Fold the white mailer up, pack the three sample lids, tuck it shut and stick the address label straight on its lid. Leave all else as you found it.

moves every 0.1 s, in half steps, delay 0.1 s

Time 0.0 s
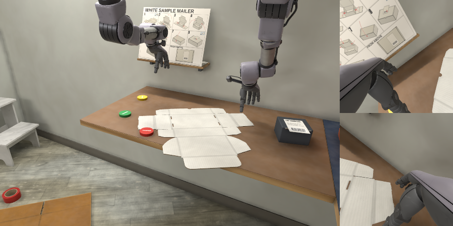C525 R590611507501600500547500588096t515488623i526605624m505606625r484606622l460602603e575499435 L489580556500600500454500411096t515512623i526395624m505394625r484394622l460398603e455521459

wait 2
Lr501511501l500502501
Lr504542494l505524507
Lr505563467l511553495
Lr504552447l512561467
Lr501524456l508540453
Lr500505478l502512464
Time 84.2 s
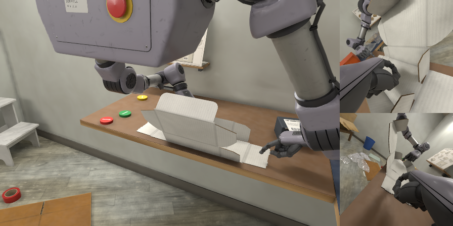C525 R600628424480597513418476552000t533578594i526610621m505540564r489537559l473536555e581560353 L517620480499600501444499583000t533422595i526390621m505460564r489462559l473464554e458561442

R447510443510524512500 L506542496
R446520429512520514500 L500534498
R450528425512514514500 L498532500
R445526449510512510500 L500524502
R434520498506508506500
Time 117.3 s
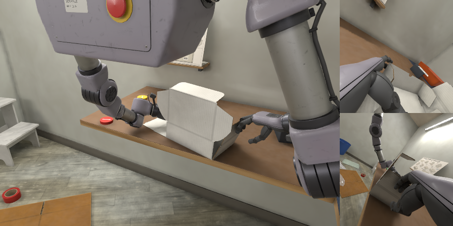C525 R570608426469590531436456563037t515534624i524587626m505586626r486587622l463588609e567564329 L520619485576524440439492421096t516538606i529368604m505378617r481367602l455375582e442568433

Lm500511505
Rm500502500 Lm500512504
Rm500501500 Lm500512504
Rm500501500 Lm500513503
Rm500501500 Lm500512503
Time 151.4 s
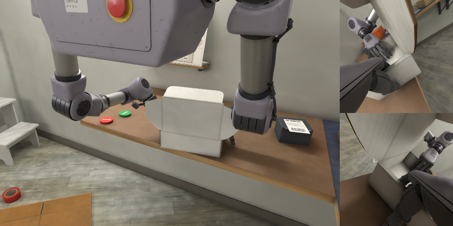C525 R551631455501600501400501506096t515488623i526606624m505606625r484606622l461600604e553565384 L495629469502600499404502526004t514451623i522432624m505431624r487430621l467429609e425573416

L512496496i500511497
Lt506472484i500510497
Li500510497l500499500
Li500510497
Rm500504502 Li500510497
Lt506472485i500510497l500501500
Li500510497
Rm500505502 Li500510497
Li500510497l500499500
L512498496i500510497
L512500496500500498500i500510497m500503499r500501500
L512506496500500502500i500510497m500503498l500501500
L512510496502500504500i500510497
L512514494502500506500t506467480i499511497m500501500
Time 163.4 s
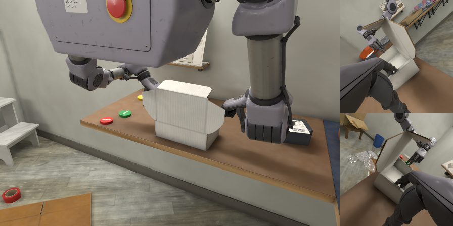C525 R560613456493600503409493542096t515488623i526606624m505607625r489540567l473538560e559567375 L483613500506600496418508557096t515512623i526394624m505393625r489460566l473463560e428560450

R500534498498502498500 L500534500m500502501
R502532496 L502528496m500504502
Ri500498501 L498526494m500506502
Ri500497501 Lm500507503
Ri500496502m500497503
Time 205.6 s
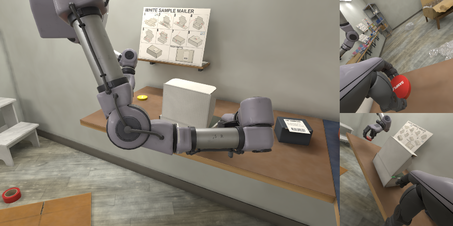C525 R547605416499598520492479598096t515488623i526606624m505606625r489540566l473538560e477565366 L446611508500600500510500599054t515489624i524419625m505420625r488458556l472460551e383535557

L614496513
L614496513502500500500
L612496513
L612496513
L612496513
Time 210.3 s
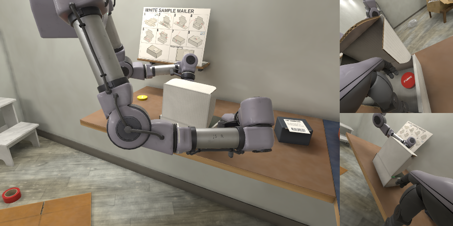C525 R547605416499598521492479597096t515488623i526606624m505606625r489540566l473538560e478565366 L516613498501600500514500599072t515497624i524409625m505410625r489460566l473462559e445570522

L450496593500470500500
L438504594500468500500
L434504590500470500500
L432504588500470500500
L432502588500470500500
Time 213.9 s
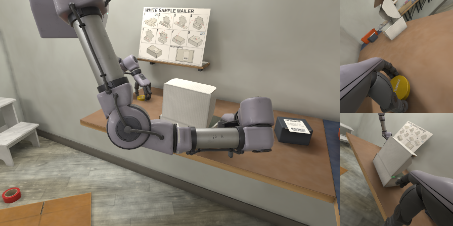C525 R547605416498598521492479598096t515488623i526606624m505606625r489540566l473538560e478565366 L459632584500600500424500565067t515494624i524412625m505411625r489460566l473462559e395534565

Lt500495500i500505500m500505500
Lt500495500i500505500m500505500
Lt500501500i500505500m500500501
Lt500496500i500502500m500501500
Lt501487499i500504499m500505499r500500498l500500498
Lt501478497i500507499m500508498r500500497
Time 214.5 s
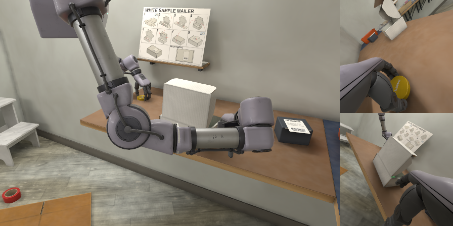C525 R547605416498598521492479598096t515488623i526606624m505606625r489540566l473538560e478565366 L459631584500600500424500565058t515491624i524418626m505417625r489460566l473462559e395534566

Lt501479497i499509499m500509498l500500497
Lt501478497i499511499m500511498r500500497
Lt502479497i499512499m500512498r500500497l500500498
Ll500500498
L500488500r500500497l500500498
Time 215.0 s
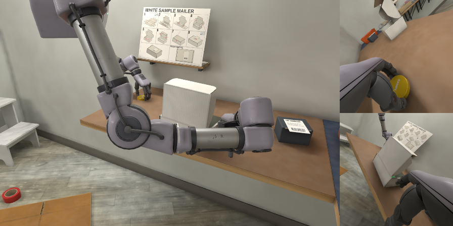C525 R547605416498598521492479598096t515488623i526606624m505606625r489540566l473538560e478565366 L459632584500600500424500565055t514488624i524417625m505417625r489460562l473462556e395534566

L500468500
L500452502m500511498r500499497l500499498
L500446502
L500458500
L500478498r500499498l500499498
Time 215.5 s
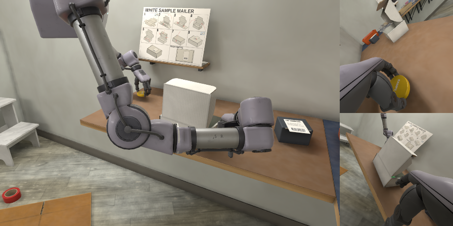C525 R547605416498598521492479597096t515488623i526606624m505606625r489540566l473538560e478565366 L459623584500600500424500565055t514488624i524418625m505418625r488459558l473462553e393523571

hold
hold
hold
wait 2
L498500500
hold
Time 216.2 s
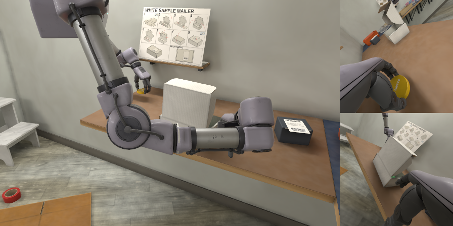C525 R547605416498598521492479598096t515488623i526606624m505606625r489540566l473538560e478565366 L459621584500600500424500565055t514488624i524418625m505418625r488458556l472461551e394518574

hold
hold
L525488465500510500500
L550474431500518500500
L568466414500522500500
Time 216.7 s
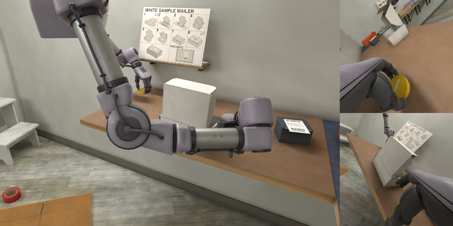C525 R547605416498598521492479598096t515488623i526606624m505606625r489540566l473538560e478565366 L462619580500600500427500568055t514488624i524418625m505418625r488458556l472461551e394517574

L568466412500522500500
L566466412498524500500
L566466410498524500500
L566472410498524500500t503478497r500499500l500499500
L566480412500522500500
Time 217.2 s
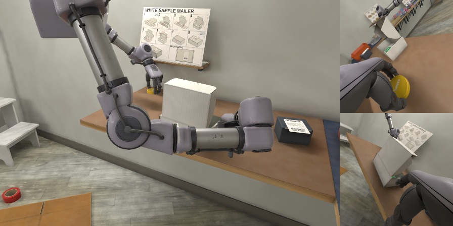C525 R547605416499598520492479598096t515488623i526606624m505606625r489540566l473538560e478565366 L479611557500600500442500582055t514488624i524418625m505418625r488458556l472461551e399521575

L568488410500522500500
L568492410500524500500
L568496408498524500500
L570498408498524500500
L568498410500524500500
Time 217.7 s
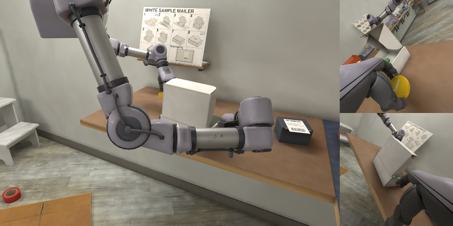C525 R547605416499598520492480598096t515488623i526606624m505606625r489540566l473538560e477565366 L496608534500600500460500592055t515488624i524418625m505418625r488457556l472460551e410547560

L568498412500524500500
L568498410500524500500
L568498408498524500500
L568496410500522500500
L568498410500522500500
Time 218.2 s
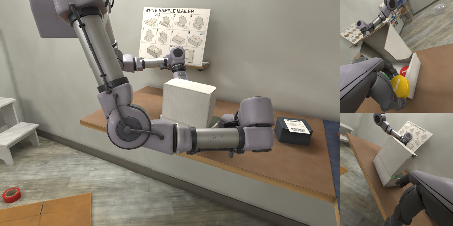C525 R547605416499598520492480598096t515488623i526606624m505606625r489540566l473538560e478565366 L513608510500600500481500598055t515488624i524418625m505418625r488457556l472460551e431566537

L566504412500522500500
L558514421500522500500
L537544449500514500500
L513572478
L496584498
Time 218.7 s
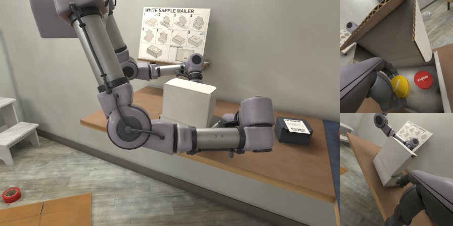C525 R548605416499598520492480598096t515488623i526606624m505606625r489540566l473538560e477565366 L526612492500600500497500600055t515488624i524418625m505418625r488457556l472460551e451570516

L496576502
L500562502
L500548502
L500526502
hold
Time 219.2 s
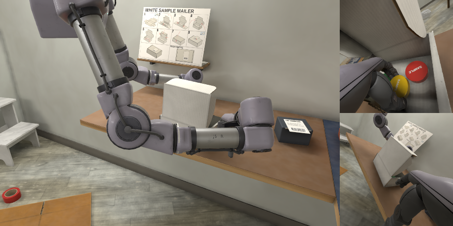C525 R547605416499598521492479598096t515488623i526606624m505606625r489540566l473538560e478565366 L526630492500600500497500600055t515488624i524418625m505418625r488457556l472460551e452570514

hold
L500500500
hold
Lt501484498i499508500m500508499
Lt500494500i500503500m500503500
Lt500501500i500499500m500499500
hold
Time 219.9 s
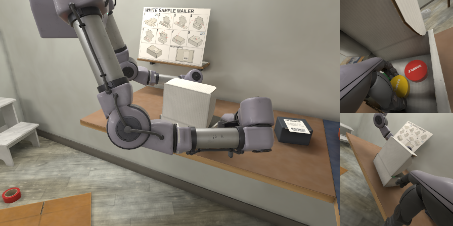C525 R547605416498598521492479598096t515488623i526606624m505606625r489540566l473538560e478565366 L526631492500600500497500600056t515489624i524417625m505417625r488457556l472460551e452570514

Li500499500m500499500
Lt500501500i500499500m500499500
Lt500503500i500497500m500497500
Lt500508500i501494500m500493500r500501503l500501502
Lt500509500i501494500m500490500r500501505l500501504
Lt500509500m500493500r500501505l500501504
Lr500501506l500501505
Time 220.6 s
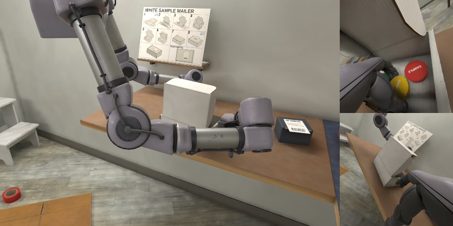C525 R547605416498598521492479598096t515488623i526606624m505606625r489540566l473538560e478565366 L526631492500600500497500600067t515494624i524412625m505412625r488458557l472460552e452570514

Lm500501500r500501505l500501504
Lt499500500i500501500m500501500r500502505l500501504
Lt500492500i500504500m500504500r500501502l500501502
Lt500484501i499507501m500507500r500500498l500500498
Lt501479500i499509501m500510500r500500497
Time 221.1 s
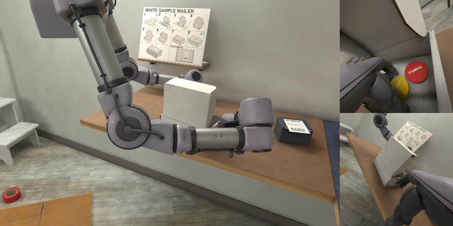C525 R547605416498598521492479598096t515488623i526606624m505606625r489540566l473538560e478565366 L526631492500600500497500600075t515499625i524411625m505408625r489460566l473462559e452570514

L500496500t500503500i500497500m500499500r500500501l500500501
L498478498t500510499i501494499
L498454498t500512499i501493499m500495500
L500432500t500505499i500497500
L502422500t500501500
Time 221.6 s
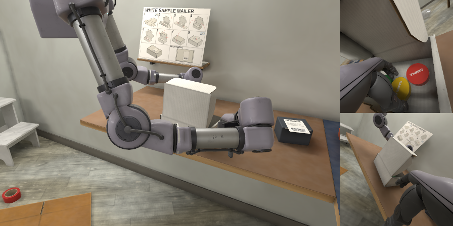C525 R547605416498598521492479598096t515488623i526606624m505606625r489540566l473538560e478565366 L526626492500600500497500600072t515497625i524410625m505410625r489460566l473462559e451570514

L502418500t500499500i500501500
L502424500
L500450502
L500480500
hold
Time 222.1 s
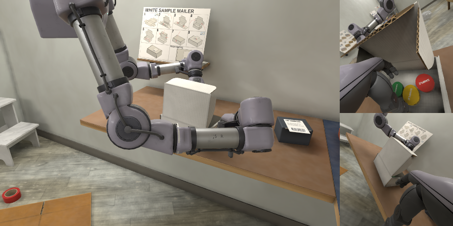C525 R547605416498598521492479597096t515488623i526606624m505606625r489540566l473538560e478565366 L526608492501600500497500600073t515498624i524409625m505409625r489460566l473462559e451570516

hold
hold
hold
R500500512500498500500 L491480530494486498500t500503500i500497500m500497500
R503500524502496500500 L481458560488472494500t500506500i501493500m500493500
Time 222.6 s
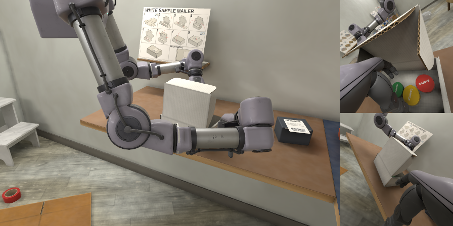C525 R547605416498598521492479598096t515488623i526606624m505606625r489540566l473538560e478565366 L526607492500600500496500600073t515498624i524409625m505409625r489460566l473462560e451570516

R501502536 L474448581486466492500t500510500i501493501m500491500
R501502534502496500500 L474448577484466492500t500511499i501491500m500489500
R503500528 L476448571484466494500t500509499i501494500m500491500
R505500530502496500500 L476448575484464494500i501494499
R503500532502496502500 L474448577484464492500
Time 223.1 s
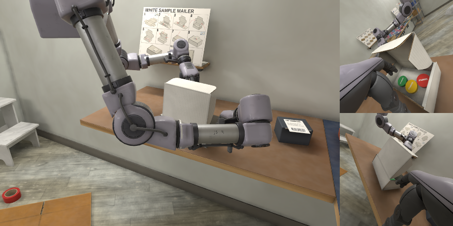C525 R548605424498598522489478597096t515488623i526606624m505606625r489540566l473538560e479566372 L520594510508599488468514594096t515511623i526397625m505395625r489460566l473462560e437566537

R501500532502496502500 L474450577484466492500
R501500530500496500500 L474448577484464492500
R503500532500496500500 L476448575484464492500
R505500530502496500500 L474448573484466492500
R503502530502496500500 L476452571484468492500
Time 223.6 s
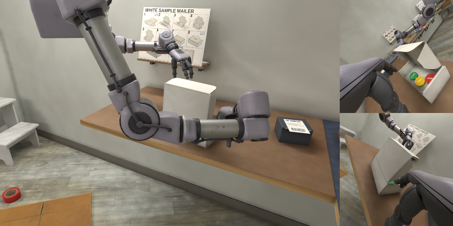C525 R549605432496597523485477596096t515488623i526606624m505606625r489540566l473538560e482566379 L514581529519596478442529576096t515512623i526396625m505394625r489460566l473462560e418547562

R500502518 L485470546490478496500
R500498508
hold
hold
hold
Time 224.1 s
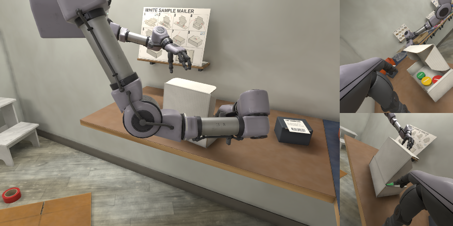C525 R549605435496597524484476596096t515488623i526606624m505606625r489540566l473538560e483566382 L512576536524594475434534567096t515512623i526396625m505394625r489460566l473462560e409529574

hold
hold
hold
B500497503
B501490512
B503480525
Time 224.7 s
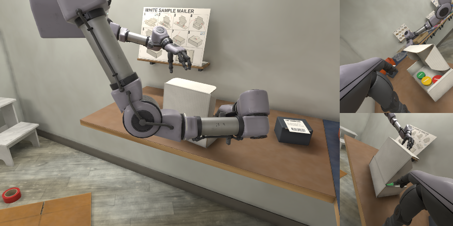C525 R549605435496597524484476596096t515488623i526606624m505606625r489540566l473538560e483566382 L512575537524594476434534567096t515512623i526396625m505394625r489460566l473462560e409529574

R502500496 B505470538
B506462548
B507453558
L500500498 B509446567
B510441574
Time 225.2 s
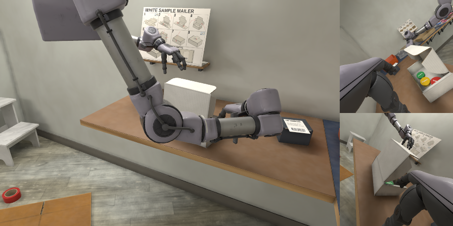C525 R554605437493597523473476593096t515488623i526606624m505606625r489540566l473538560e497566375 L505575533527594479427534559096t515512623i526396625m505394625r489460566l473462560e397529555

B512438578
B513435583
B513434584
B512436582
B511438579
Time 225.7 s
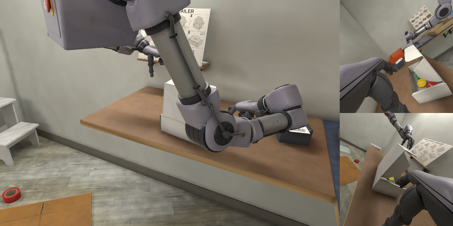C525 R564605441487597520449476582096t515488623i526606624m505606625r489540566l473538560e527566367 L491575521532594486414534537096t515512623i526396625m505394625r489460566l473462560e380529512

B511442574
B510446568
B508455557
B506463546
B504471537
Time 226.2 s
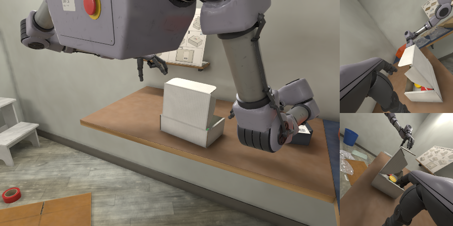C525 R573605450482597516428476565096t515488623i526606624m505606625r489540566l473538560e554566367 L481575506534594496407535511096t515512623i526396625m505394625r489460566l473462560e377529471

B502480525
B501491512
hold
hold
hold
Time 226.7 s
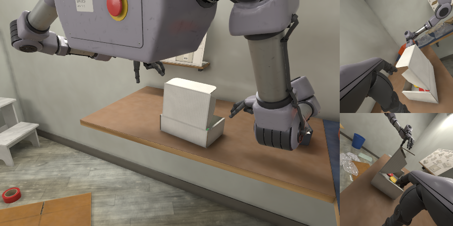C525 R575605453481597515423476559096t515488623i526606624m505606625r489540566l473538560e563566369 L478575502534594499406534504096t515512623i526396625m505394625r489460566l473462560e378529458

hold
hold
hold
hold
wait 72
R486506512500510500500 L516500482502494486500
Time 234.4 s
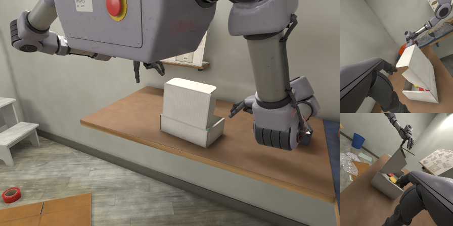C525 R575605453481597515423476559096t515488623i526606624m505606625r489540566l473538560e563566369 L478575502534594498406534504096t515512623i526396625m505394625r489460566l473462560e377529459

R471510523498520498500 L531500465501490472500
R459514527498526498500 L539500453501486464500
R463516527498526498500 L539500455503486464500
R471520527498522498500 L541500455503486464500
R477526521498516498500 L541502455503486466500
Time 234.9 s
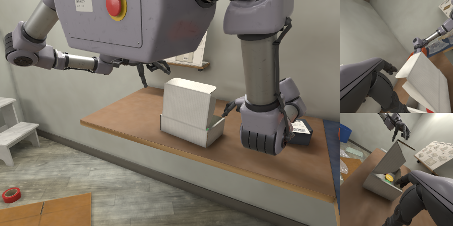C525 R567608459485598516434478572096t515488623i526606624m505606625r489540566l473538560e555569368 L487575493556583504418556496096t515512623i526396625m505394625r489460566l473462560e378538447

R486530510500510498500 L545504453503486464500
R494532502 L547508451503488464500
R500528498 L549518449503490468500
R500524500 L547528451503494472500
R500522502 L545532453503496476500
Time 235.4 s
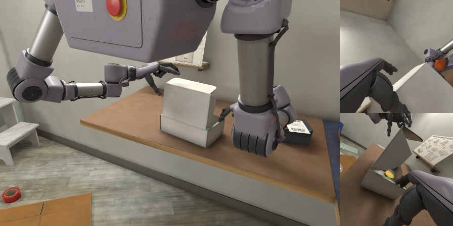C525 R565615461487598516439479576096t515488623i526606624m505607625r489540566l473538560e550570368 L498576482576564513437577490096t515512623i526396625m505394625r489460566l473462560e393559419

R500526500 L543530455503496478500
R500524498m500495502 L527518471502498488500
R498522498 L510506492500500498500
Ri500497501m500491503 L502496514496502514500
Ri500496501m500490503 L507492526493502528500
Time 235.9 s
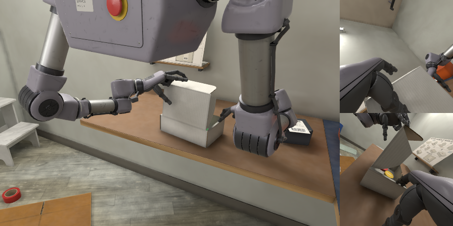C525 R565617461485597520439475575096t515488623i526608623m505612623r489540566l473538560e551570368 L507581473584552517449585490096t515512623i526396625m505394625r489460566l473462560e409566403

Ri500496502m500489504 L513490534493500536500
Rm500488504 L515492536493500538500
Ri500496502m500488504 L517494536493500536500
Ri499495502m500487504 L519494536493500536500
Rm500487504 L519496536493500536500
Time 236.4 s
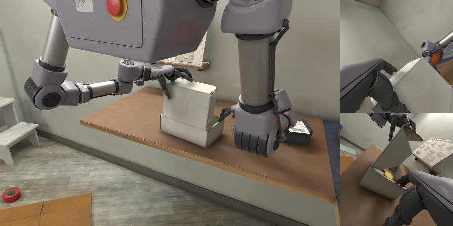C525 R565616461484597521439474575096t515488623i526606624m505610624r489540566l473538560e551570368 L511581482563577512425564486096t515512623i526396625m505394625r489460566l473462560e404565420

Rm500486503 L521500537493500536500
Rm500485503 L523506539493500536500
L527512539493500538500
Rm500484503 L527518539493500538500
Ri500497501 L529520539491500538500i500498499
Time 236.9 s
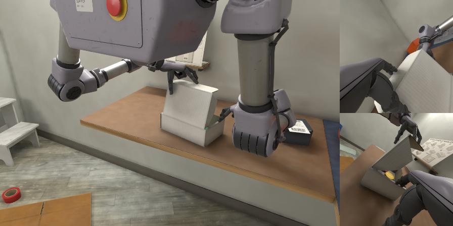C525 R565616462484597521439474575096t515488623i526605625m505610625r489540566l473538560e551570368 L516583491535593507408536483096t516513623i526396625m505394625r489460566l473462560e412566440

Rm500483503 L529528539493500536500t498498500
Ri500499500m500482503 L531534537493500536500
Rm500481503 L529544533493500538500i500497499
Ri500501499m500480503 L527544529493500534500
Ri500504498m500479503 L516530518497500522500t498498500i500497499
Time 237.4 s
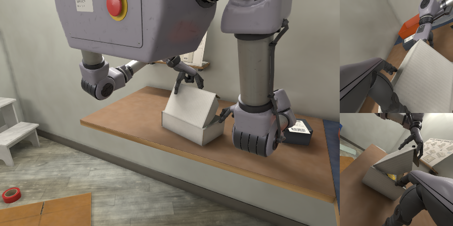C525 R565616462485597521439474575096t515488623i525600626m505611624r489540566l473538560e550570368 L522590500506600501402507481096t516512622i526396625m505394625r489460566l473462560e436568450

Ri501506498m500478503 L506514506i500498499
Rm500477503 Lt498497501i500499500
Lt498496501
Ri501506498m500476503 Lt499495501i500501500
Ri501507497 Lt499496500i500501500
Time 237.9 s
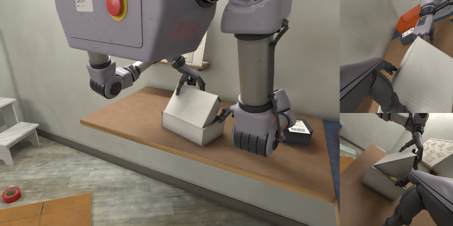C525 R565616462485597521439474575096t515488623i525600626m505610624r489540566l473538560e551570368 L524594502496600499402496481096t515511623i526393624m505394625r489460566l473462560e443568451

Ri501508497m500475503
Ri501509497m500474503 Lt499498500i500501501
Ri501509497m500473503 Li500502501
Ri501507497 Li500503501
Ri500503499m500473503
